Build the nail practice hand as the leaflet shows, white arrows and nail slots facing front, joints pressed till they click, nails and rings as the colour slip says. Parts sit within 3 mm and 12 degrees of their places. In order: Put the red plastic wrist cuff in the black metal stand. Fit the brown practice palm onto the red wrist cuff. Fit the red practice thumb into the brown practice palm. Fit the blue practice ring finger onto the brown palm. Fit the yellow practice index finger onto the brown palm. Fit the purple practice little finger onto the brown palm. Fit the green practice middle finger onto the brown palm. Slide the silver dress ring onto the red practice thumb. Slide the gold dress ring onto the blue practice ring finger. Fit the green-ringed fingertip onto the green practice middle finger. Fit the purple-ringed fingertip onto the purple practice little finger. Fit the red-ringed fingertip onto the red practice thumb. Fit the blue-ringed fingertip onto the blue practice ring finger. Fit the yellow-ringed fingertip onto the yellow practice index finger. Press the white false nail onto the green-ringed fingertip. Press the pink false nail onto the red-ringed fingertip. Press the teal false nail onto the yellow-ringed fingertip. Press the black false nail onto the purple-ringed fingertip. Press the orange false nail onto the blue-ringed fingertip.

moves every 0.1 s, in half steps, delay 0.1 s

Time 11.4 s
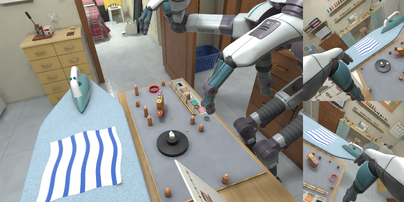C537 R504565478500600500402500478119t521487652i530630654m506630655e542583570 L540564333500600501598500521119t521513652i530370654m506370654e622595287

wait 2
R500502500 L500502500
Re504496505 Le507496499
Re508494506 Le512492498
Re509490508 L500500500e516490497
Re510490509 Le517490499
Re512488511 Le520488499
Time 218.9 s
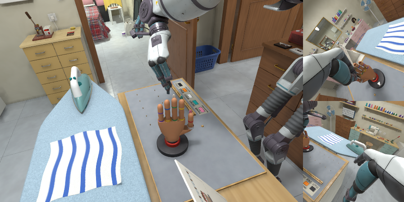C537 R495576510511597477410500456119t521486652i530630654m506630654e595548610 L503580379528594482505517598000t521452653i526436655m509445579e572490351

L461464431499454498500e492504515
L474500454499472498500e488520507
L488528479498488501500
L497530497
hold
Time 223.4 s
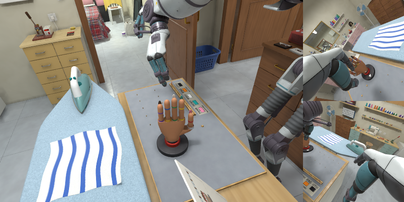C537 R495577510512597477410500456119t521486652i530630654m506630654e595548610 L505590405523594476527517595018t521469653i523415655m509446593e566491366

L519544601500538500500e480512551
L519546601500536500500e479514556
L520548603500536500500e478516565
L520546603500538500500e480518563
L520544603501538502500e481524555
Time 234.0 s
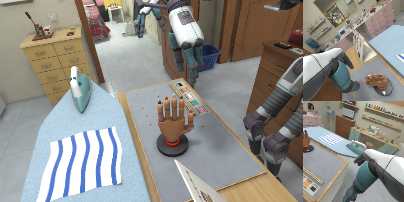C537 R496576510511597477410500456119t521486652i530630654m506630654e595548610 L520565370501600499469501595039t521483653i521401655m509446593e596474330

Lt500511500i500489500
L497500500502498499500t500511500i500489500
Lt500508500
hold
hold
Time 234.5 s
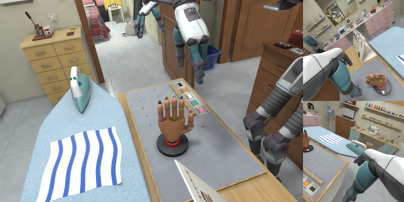C537 R495577511512597477410500456119t521486652i530630654m506630654e595548610 L521565371500600500468500595063t521499654i521385655m509445593e596475330

hold
hold
hold
hold
hold
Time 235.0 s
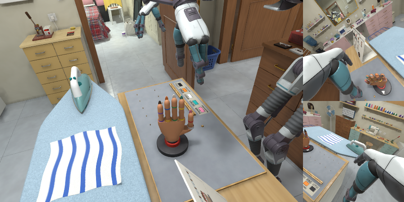C537 R495577511512597477410500456119t521486652i530630654m506630654e595548610 L521565371500600500468500595064t521500653i521385655m509445593e596475330

hold
hold
hold
hold
hold
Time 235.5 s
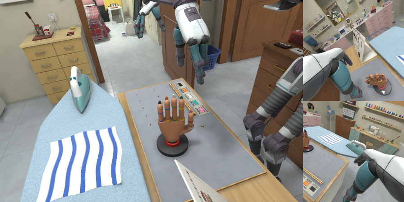C537 R495577511512597477410500456119t521486652i530630654m506630654e595548610 L521565371500600500468500595064t521500653i521385655m509445593e596475330

done
